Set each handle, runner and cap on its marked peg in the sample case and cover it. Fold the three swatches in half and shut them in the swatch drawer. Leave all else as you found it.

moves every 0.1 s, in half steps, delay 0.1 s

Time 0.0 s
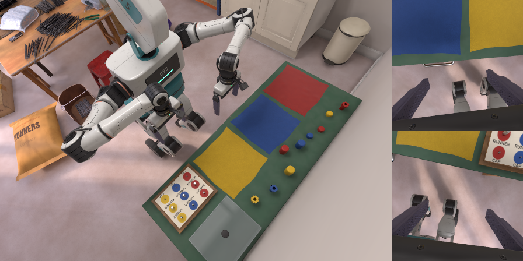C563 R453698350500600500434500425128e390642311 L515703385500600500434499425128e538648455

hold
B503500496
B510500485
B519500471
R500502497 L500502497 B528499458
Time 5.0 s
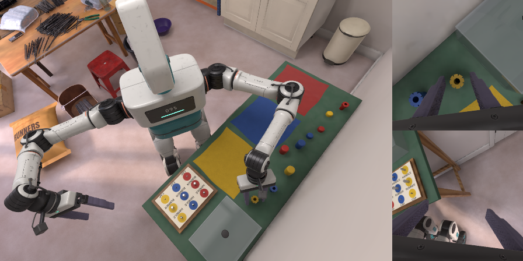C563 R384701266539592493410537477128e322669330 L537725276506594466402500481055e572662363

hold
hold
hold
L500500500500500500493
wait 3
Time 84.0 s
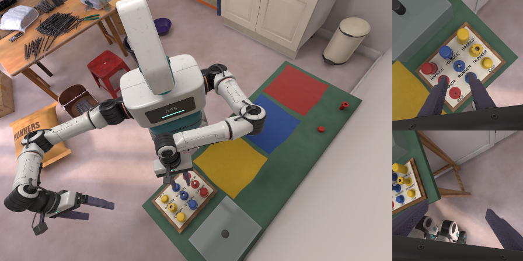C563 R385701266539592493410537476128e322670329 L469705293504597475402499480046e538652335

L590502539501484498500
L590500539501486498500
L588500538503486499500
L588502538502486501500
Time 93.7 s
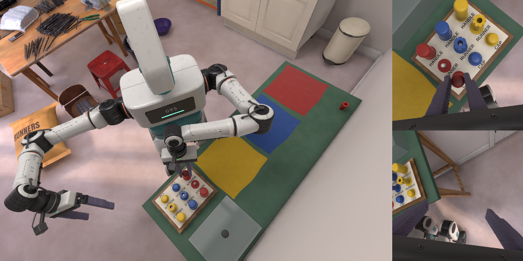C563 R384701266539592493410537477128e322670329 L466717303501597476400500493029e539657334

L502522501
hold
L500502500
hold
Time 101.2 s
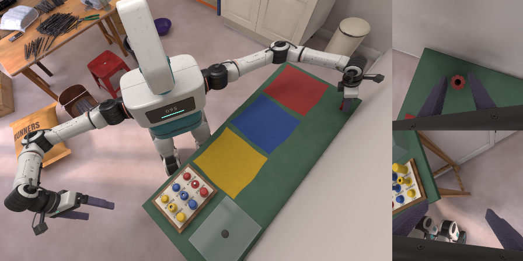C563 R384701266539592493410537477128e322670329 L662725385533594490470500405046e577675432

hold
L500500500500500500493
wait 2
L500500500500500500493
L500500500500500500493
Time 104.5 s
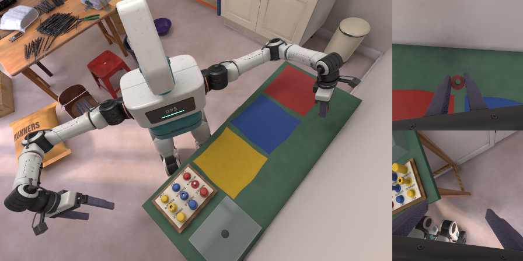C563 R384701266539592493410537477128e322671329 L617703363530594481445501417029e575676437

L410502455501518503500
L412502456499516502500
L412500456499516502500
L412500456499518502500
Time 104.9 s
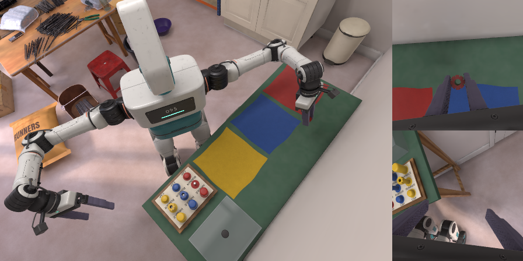C563 R384701266539592493410537477128e322671329 L597703353526594478435501424029e577674433

L410502455499518502500
L411502457499518502500
L413500458500518500500
L412500456499516502500e515484442
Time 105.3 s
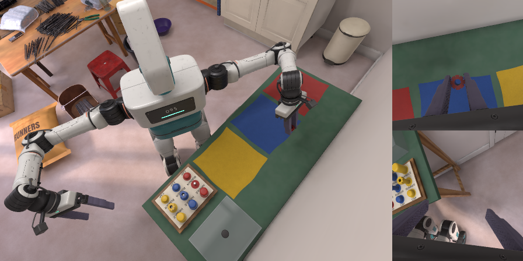C563 R384701266539592493410537477128e322671329 L577703343523594474425500434029e580673424

L412500456499516502500e512480436
L412500456499518502500e509476433
L413500458500518500500
L413500458500516500500
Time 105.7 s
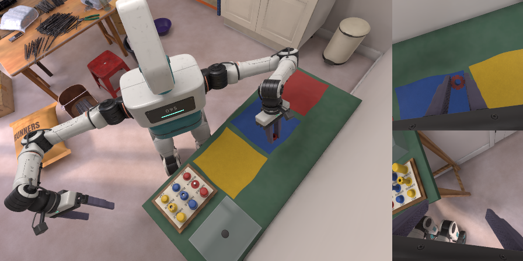C563 R384701266539592493410537477128e322670329 L557703334520594472417500444029e583667408

L411502457499516502500
L412500456499518502500
L412498456499518502500e483472411
L412500456499516502500
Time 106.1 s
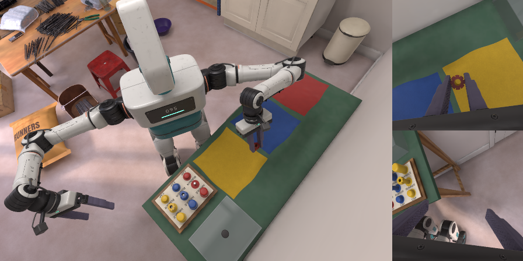C563 R384701266539592493410537477128e322670329 L537703324516594470411501455029e581662388

L411500457499516502500
L411500457500518500500
L414500456500518500500
L414500456499516502500e453478424
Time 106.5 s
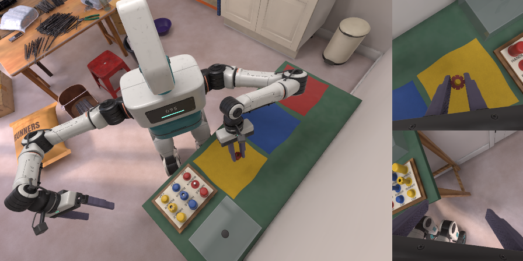C563 R384701266539592493410537477128e322670329 L518703314512594468406501467029e573657367

L411500457499516502500
L411500457497518501500
L413500458497518501500
L413500458499516502500
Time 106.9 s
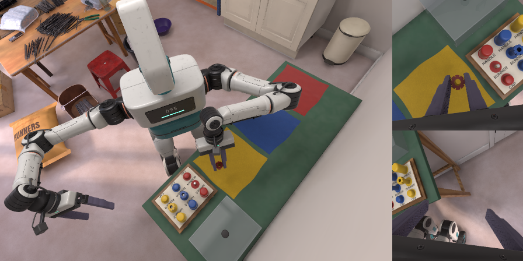C563 R384701266539592493410537477128e322670329 L498703305507594467402500479029e560654351

L418500462500516500500
L429502466500514500500
L442512471497510501500
L455524477497508501500
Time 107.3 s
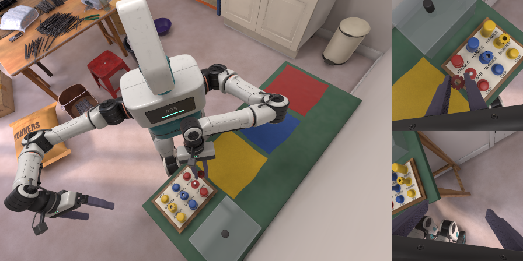C563 R384701266539592493410537477128e322670329 L481704296504594467401501490029e548653340

L472532488
L488534493499502502500
L496528499
L500520500
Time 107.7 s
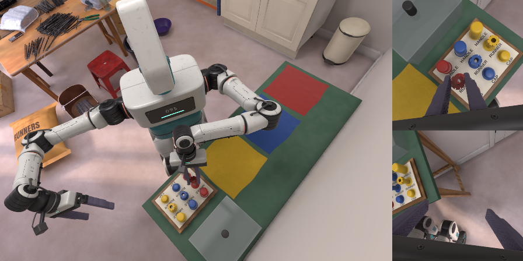C563 R384701266539592493410537476128e322670329 L476710294502594466400500493029e545656338

L500512500
L500504500
hold
hold
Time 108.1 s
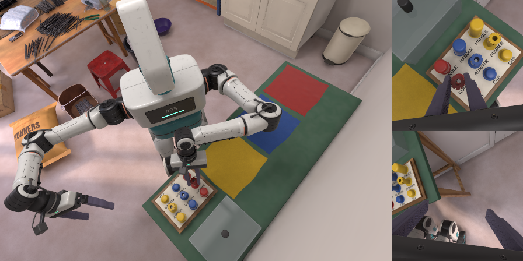C563 R384701266539592493410537477128e322670329 L475713294502594466400500493029e546657338

L500500500
L500502500
L500506500
L500508500
L500510500
L500510500
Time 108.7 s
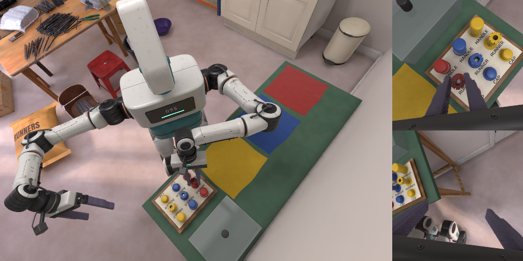C563 R384701266539592493410537477128e322670329 L475714294502594466400500493029e546658338

L500510500
L500510500
L500512500
L500512500
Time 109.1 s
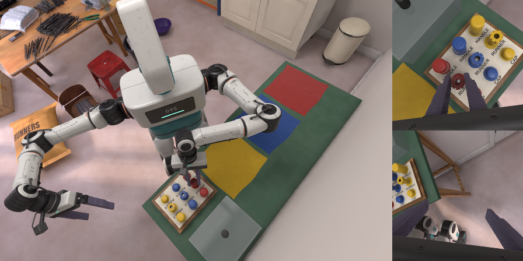C563 R384701266539592493410537477128e322670329 L475716294502594466400500493029e546659337

L500510500
L500510500
L500510500
L500510500
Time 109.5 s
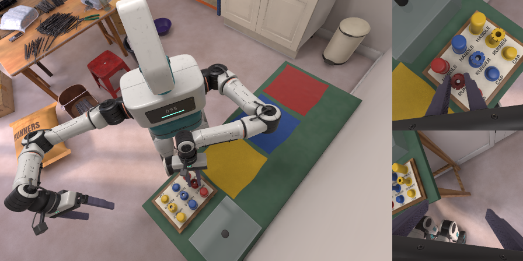C563 R384701266539592493410537477128e322670329 L475719294502594466400500493029e546661337

L500508500
hold
hold
hold
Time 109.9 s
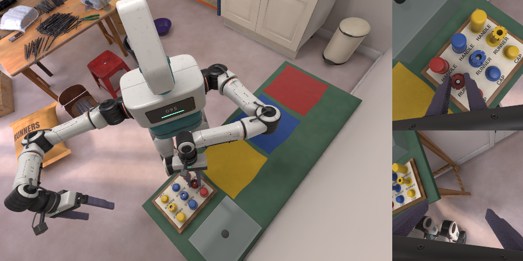C563 R384701266539592493410537477128e322670329 L475720294502594466400500493029e546661337

L502500501500500500517
hold
hold
L500500500
hold
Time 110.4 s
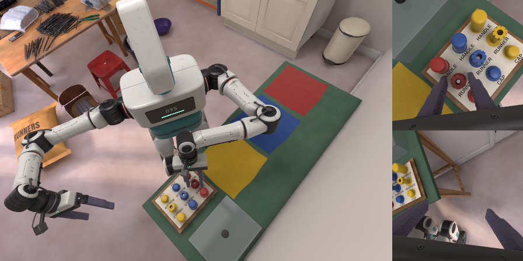C563 R384701266539592493410537477128e322670329 L476720294502594466400500493046e546661337

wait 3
L500484500
L500464500
L500442500
L501430498
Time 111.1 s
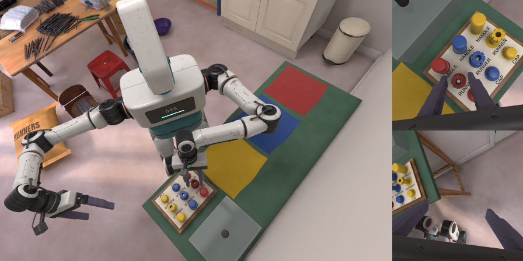C563 R384701266539592493410537477128e322670329 L476715294502594466400500493046e546657338

L511426481
L524432462
L538456441
L548482426
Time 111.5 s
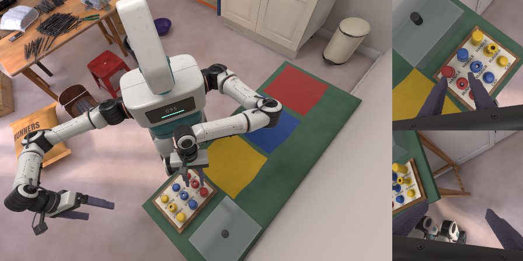C563 R384701266539592493410537476128e322670329 L479699288502594466400499493046e546652339

L554498420
L555500418
L552500419
L552500419
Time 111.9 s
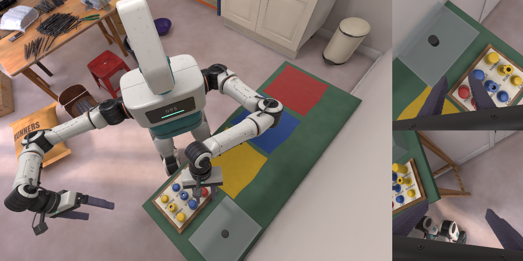C563 R384701266539592493410537476128e322670329 L491698270502594467400499493046e545654338

L551504418
L547510421
L536526434
L523542449
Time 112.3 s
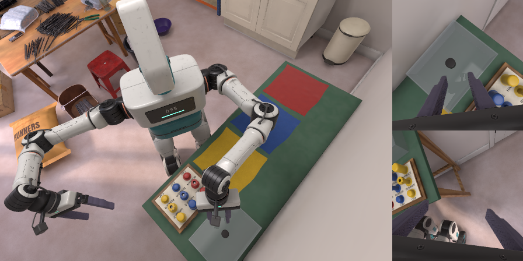C563 R384701266539592492410537477128e322670329 L501700255502594467400499493046e542656336

L510548465
L503544480
L498536487
L499524491
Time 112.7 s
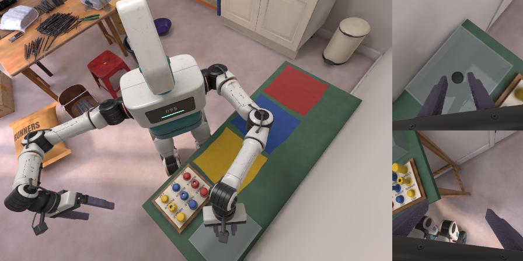C563 R384701266539592493410537477128e322670329 L504710246502594466400500493046e539662333

L499514496
L501504498
hold
hold
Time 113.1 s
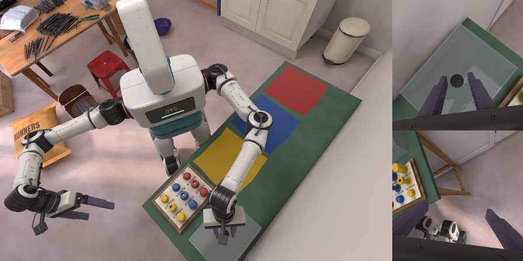C563 R384701266539592493410537477128e322670329 L504713245502594466400500493046e539663333

L500498500500500500460
L502500501500500500460
L502500501500500500460
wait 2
L500500500501500498473
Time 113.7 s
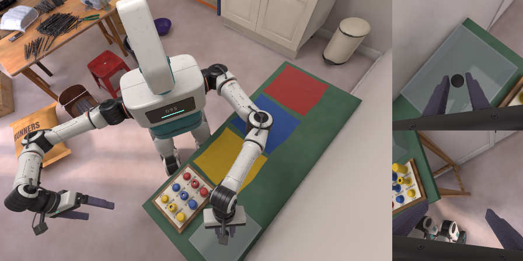C563 R384701266539592493410537477128e322670329 L505713245502594466400500493027e539663333

hold
hold
hold
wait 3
L500490500
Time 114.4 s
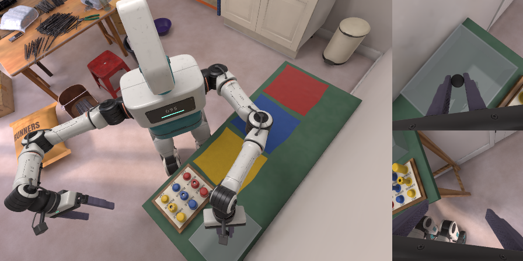C563 R384701266539592493410537476128e322670329 L505713245502594466400500493027e539663333

L500480500
L500464500
L500456500
L497448501
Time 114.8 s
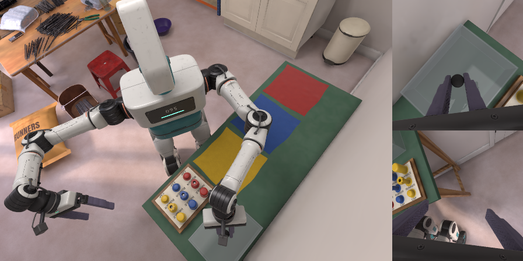C563 R384701266539592493410537477128e322670329 L505706245503594466400500493027e537659333

L497442501
L497442501497500501500
L496448505
L484458515
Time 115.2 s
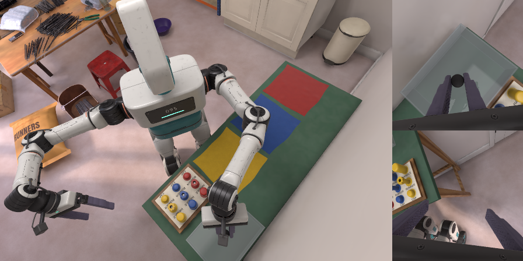C563 R385701266539592493410537477128e322670329 L504694246502594466400500493027e534653333

L472470526
L463482531
L461494537
L461500537
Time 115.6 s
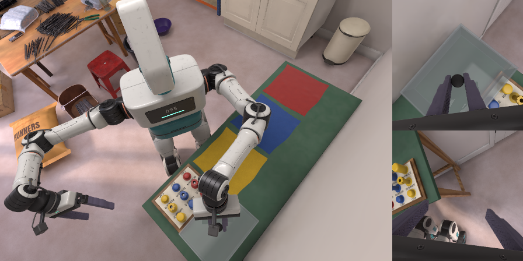C563 R384701266539592493410537477128e322670329 L496690253502594465400500493027e535651334

L459498536
L459498536
L459498536
L459498536
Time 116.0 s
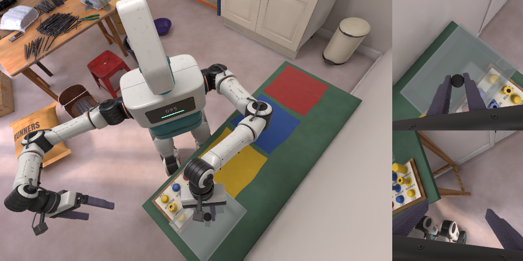C563 R384701266539592493410537477128e322670329 L488691261502594465400500493027e536650335

L459498536
L459498536
L459498536
L461498537
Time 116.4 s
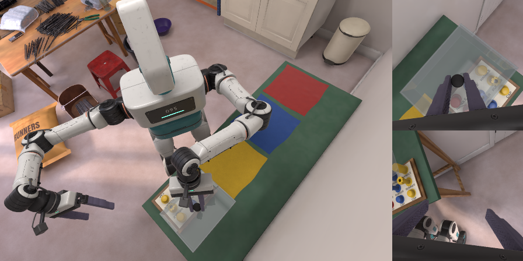C563 R384701266539592493410537477128e322670329 L480690268502594465400500493027e535649335

L461498537
L459498536
L459498536
L459500536
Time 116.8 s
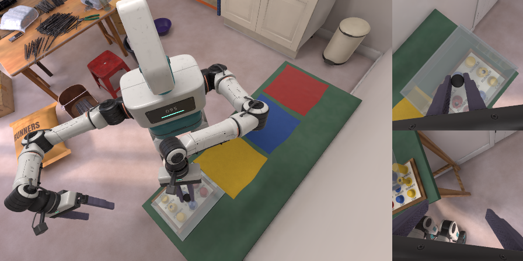C563 R384701266539592493410537477128e322670329 L470690277502594465400500493027e532647334

L462506535
L472522526
L485538514
L494544506
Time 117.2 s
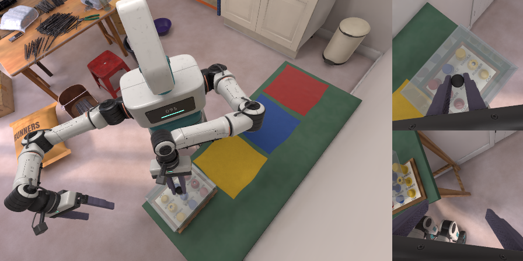C563 R384701266539592493410537477128e322670329 L463694282502594465400500493027e529647333

L499540502
L500532500
L500526500
L500520500
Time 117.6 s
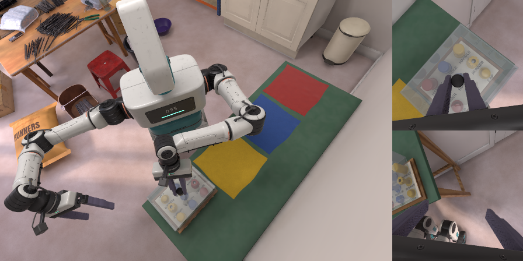C563 R384701266539592493410537477128e322670329 L463704283502594466400500493027e530652332

L500512500
L499504502
hold
hold
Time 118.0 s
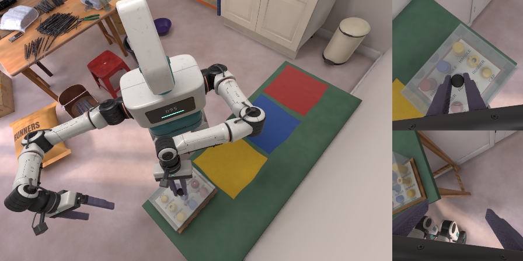C563 R384701266539592493410537477128e322670329 L463706283502594466400500493027e531653332

hold
L501500498
L501502498
L502504501
L502504501
L500506500
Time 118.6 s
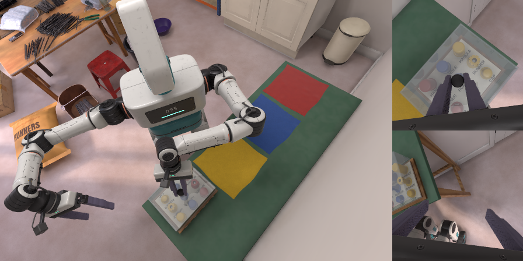C563 R384701266539592493410537477128e322670329 L463707283502594466400500493027e531654332

L500506500
L499504502
L499504502
L500506500
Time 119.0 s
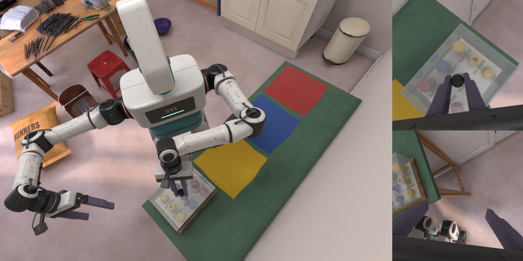C563 R384701266539592493410537477128e322670329 L463708283502594466400500493027e531654332

L500506500
L500504500
L500504500
hold
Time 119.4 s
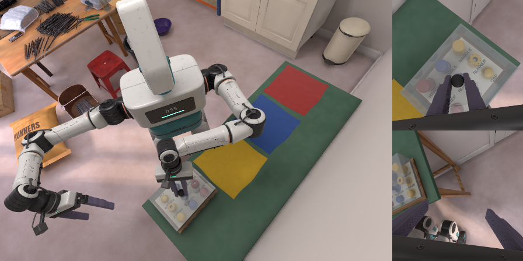C563 R384701266539592493410537477128e322670329 L463709282502594466400500493027e531655331

L499504502
hold
hold
L500498500
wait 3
L500500500500500500523
hold
hold
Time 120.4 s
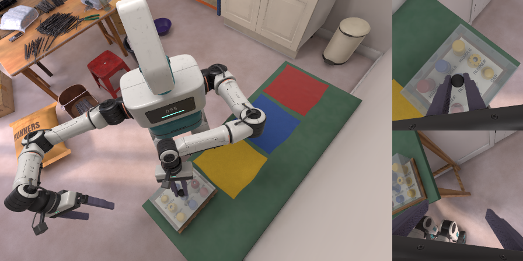C563 R384701266539592493410537477128e322670329 L463710282502594465400500493028e531655331

hold
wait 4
R500498500 L500498500
R500490500e500490500 L500490500e500490500
R500476500e500476500 L500476500e500476500
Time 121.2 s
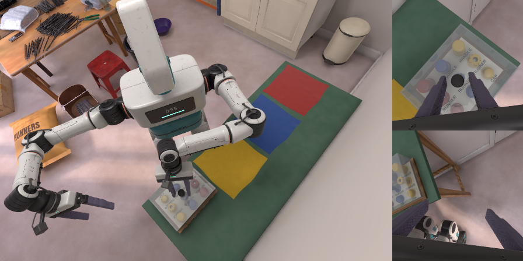C563 R384701266539592493410537477128e322670329 L463709282502594466400500493050e531654331

R500464500e500464500 L500464500e500464500
R500454500e501458498 L500454500e500458500
R500448500e501456496 L500448500e499454502
R500456500e501460498 L500458500e500458500
